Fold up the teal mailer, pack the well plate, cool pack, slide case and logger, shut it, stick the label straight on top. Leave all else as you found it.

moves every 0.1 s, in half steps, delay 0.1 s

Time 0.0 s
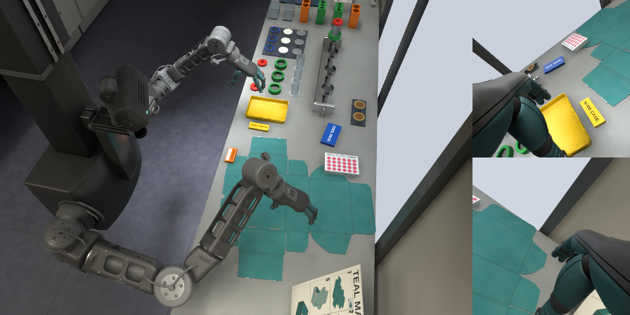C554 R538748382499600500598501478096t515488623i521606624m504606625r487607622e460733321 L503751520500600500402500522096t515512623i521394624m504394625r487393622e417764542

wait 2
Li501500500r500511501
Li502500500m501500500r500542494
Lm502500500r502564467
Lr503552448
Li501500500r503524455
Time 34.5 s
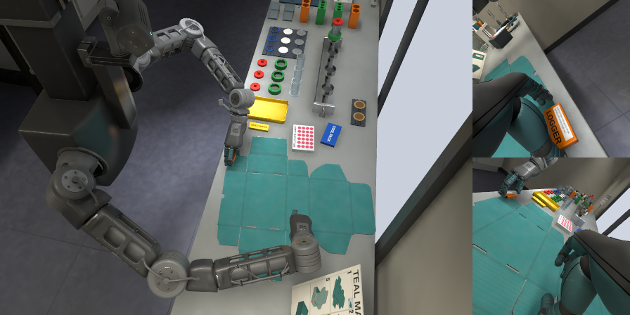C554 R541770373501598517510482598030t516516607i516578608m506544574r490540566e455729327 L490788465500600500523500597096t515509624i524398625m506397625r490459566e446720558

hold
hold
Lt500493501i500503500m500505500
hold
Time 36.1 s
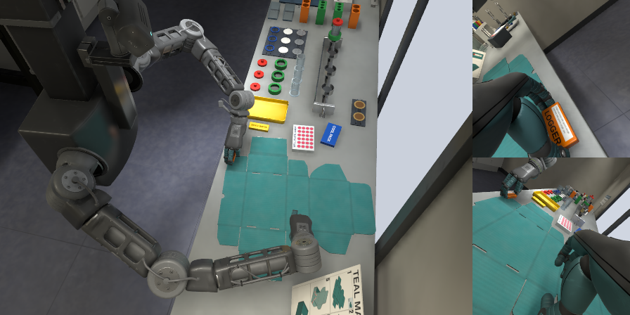C554 R541770373501598517510482598030t516516607i516578608m506544574r490540566e455729327 L490788466500600500523500597069t515496625i523411626m506412625r490459566e446719558

Li500504500
Lt500492500i500502500m500504500r500500499
Lt501483500i500505500m500508499r500500497
Lt501476499i499508500m500511499
L500494500t501479499i499510500r500500497
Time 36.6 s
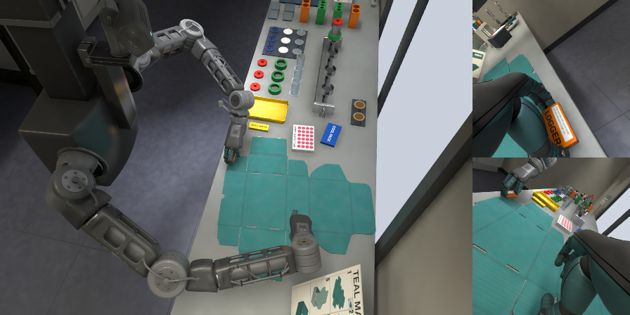C554 R541770373501598517510482598030t516516607i516578608m506544574r490540566e455729327 L490788466500600500523500597066t515494625i524413626m506413625r490459565e446719558

L501462503t501478498i499512499m499512498r500500497
L504432509500498500500
L514436530502492501500r500500497
L523458555502486501500r500500497
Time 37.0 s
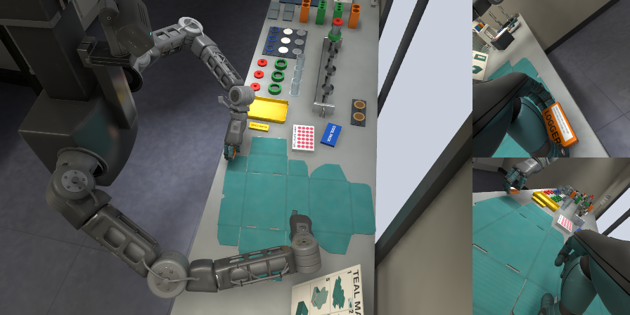C554 R541770373501598517510482598030t516516607i516578608m506544574r490540566e455729327 L490780466500600500522500597065t515493625i523413625m506414625r490459561e445717559

L534484583499478502500
L539502594500474500500m500511499r500499497
L527506566500482500500
L510502523
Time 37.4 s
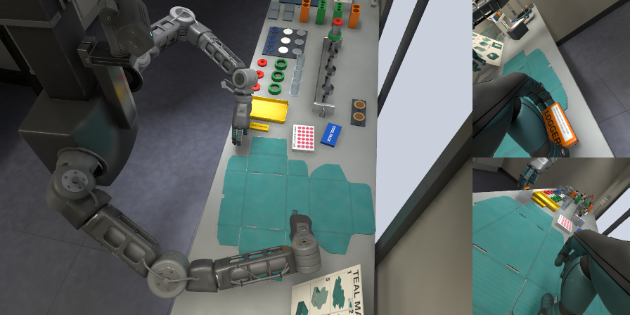C554 R541770373501598518510482598030t516516607i516578608m506544574r490540566e455729327 L497775482500600500508500600065t515494625i523414625m506414625r490459558e438709565

Lr499499499
hold
hold
hold
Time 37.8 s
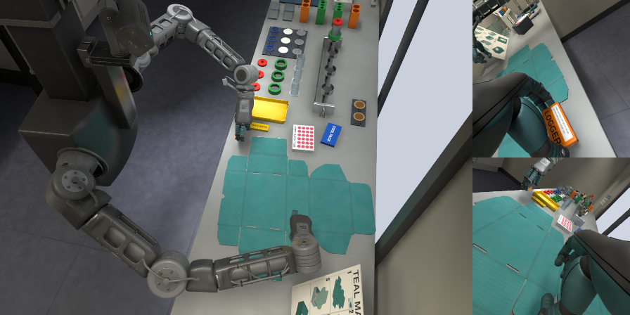C554 R541770373501598517510483598030t516516607i516578608m506544574r490540566e455729327 L498776485500600500505500600065t515494625i523414625m506414625r490458556e436708565

hold
hold
L498500499
hold
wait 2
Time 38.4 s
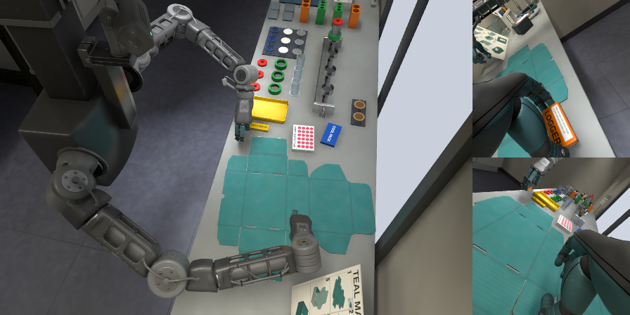C554 R541770373501598517510482598030t516516607i516578608m506544574r490540566e455729327 L498776485500600500505500600065t515494625i523414625m506414625r489457556e436708565

L500524500
L500548500e510510494
L498552499
L502540501
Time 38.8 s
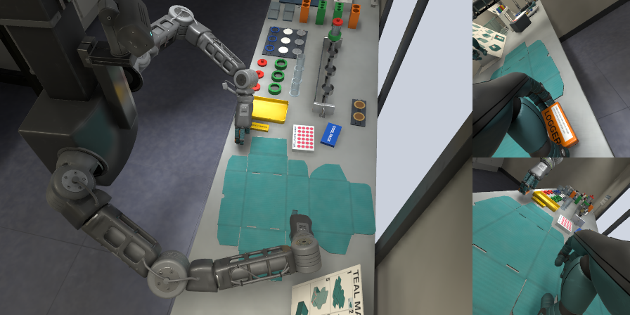C554 R541770373501598517510483598030t516516607i516578608m506544574r490540566e455729327 L498782485500600500505500600065t515494625i523414625m506414625r489457556e437709565

L500532500
L500524500
L500512500
L500504500
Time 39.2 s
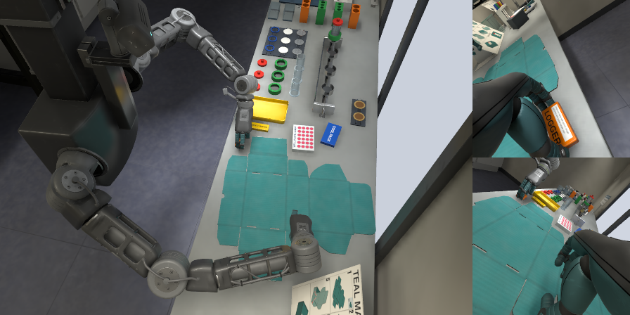C554 R541770373501598517510482598030t516516607i516578608m506544574r490540566e455729327 L498788485500600500505500600065t515494625i523414625m506414625r489457556e438712564

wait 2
Lt500489500i500505500m500506499
Lt501500500i500501500m500501500
Lt500502500i500498500m500498500
Lt500504500i500496500m500496500
Lt500509500i500490500m500489500r500501502
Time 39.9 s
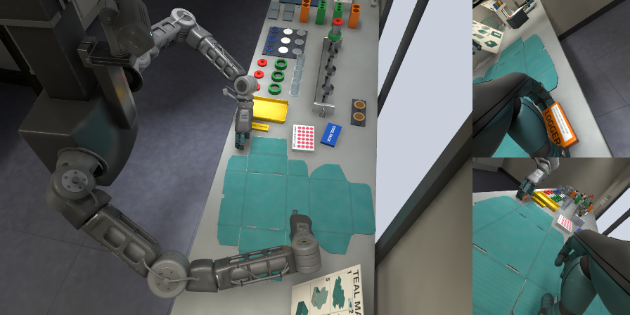C554 R541770373501598517510482598030t516516607i516578608m506544574r490540566e455729327 L498789485500600500505500600070t515496625i523411625m506412626r489457556e438712564

Lt500509500i500491500m500490500r500501505
Lt500505500r500501506
Lm500498500r501501506
L500496500t500499500r501501505
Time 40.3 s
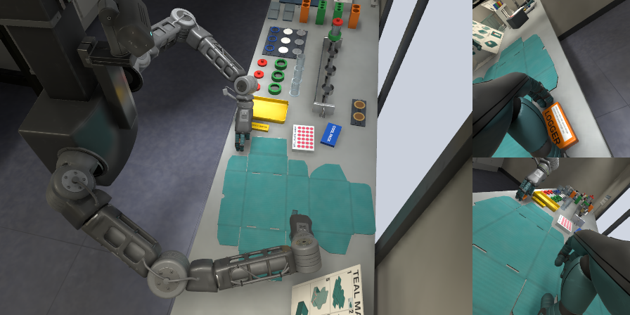C554 R541770373501598517510482598030t516516607i516578608m506544574r490540566e455729327 L498789485500600500505500600087t515505625i523403625m506402626r489459561e438712564

L500492500r500501504
L503468499
L503432499r500500501
L512418495
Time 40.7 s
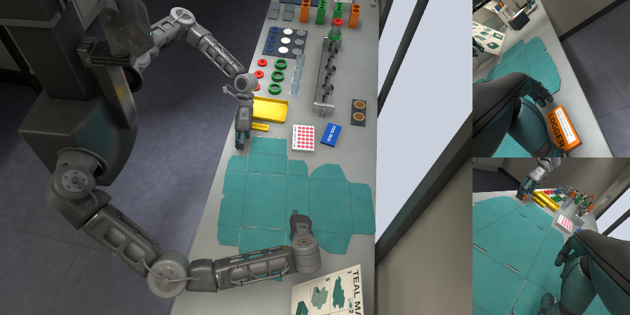C554 R541770373501598517510482598030t516516607i516578608m506544574r490540566e455729327 L498784485500600500505500600086t515504625i523402625m506402626r490460566e438711564

L531430484497502501500
L559454468495502502500
L587478453491502500500
L604494443491502500500e585542440
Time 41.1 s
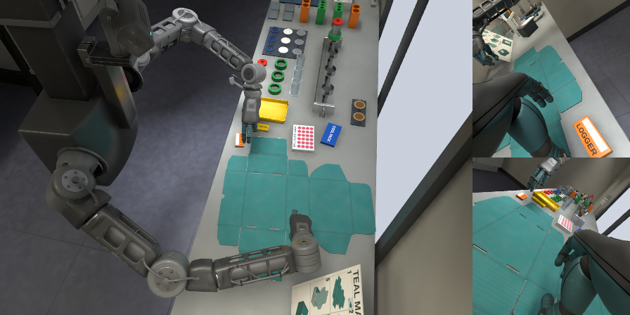C554 R541770373501598517510482598030t516516607i516578608m506544574r490540566e455729327 L507771480499600497506503600086t515504625i523402625m506402626r490460566e442710562

L608500439491502500500
L611500438489502499500
L613502439489502499500
L613504439491500500500
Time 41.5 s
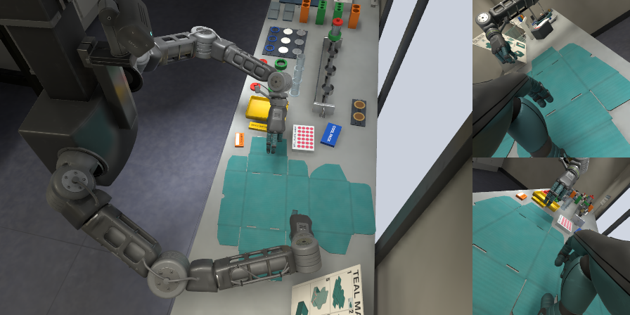C554 R541770373501598517510483598030t516516607i516578608m506544574r490540566e455729327 L530770466499599489508511599086t515504625i523402625m506402626r490460566e460719547

L613502439491500500500e577506389
L586502452492502498500
L542502479
L510504498
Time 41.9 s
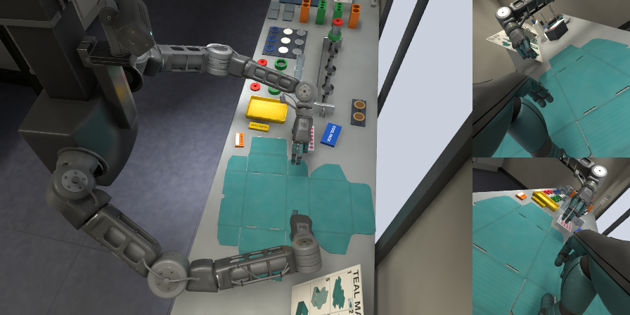C554 R542770373502598517510483598030t516516607i516578608m506544574r490540566e455729327 L550770454498598482509518598086t515504625i523402625m506402626r490460566e476722525

hold
hold
Lm500501500
Lt500502500i498498500m499516497
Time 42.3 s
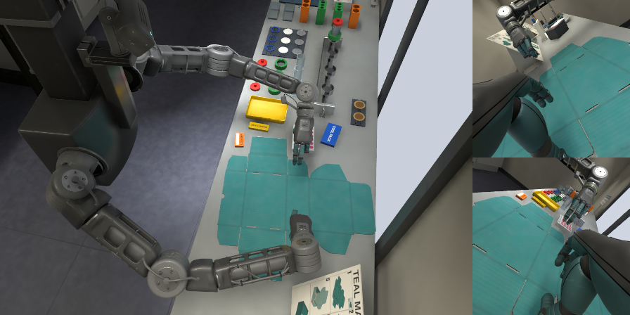C554 R541770373501598517510482598030t516516607i516578608m506544574r490540566e455729327 L550771454499598483509517598086t515504625i523402625m506402626r490460566e476722524

Lt500505499i495495499m499541482
L499500502t500507499i493493499m499547464
Lt500507499i494494499m501535454
Li498497499m500515468
